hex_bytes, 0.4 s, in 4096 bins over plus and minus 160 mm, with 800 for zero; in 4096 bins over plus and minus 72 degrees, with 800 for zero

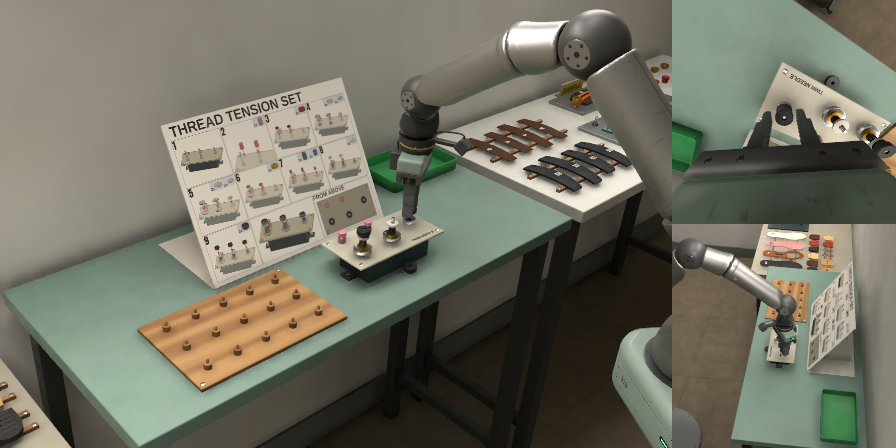R 175 746 1361, -1 100 0, -28 0 -96, 35. Base. Camera 1685, 2 50 86, 100 -4 0

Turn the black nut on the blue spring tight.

8058027FC8078032ACAEF800800800
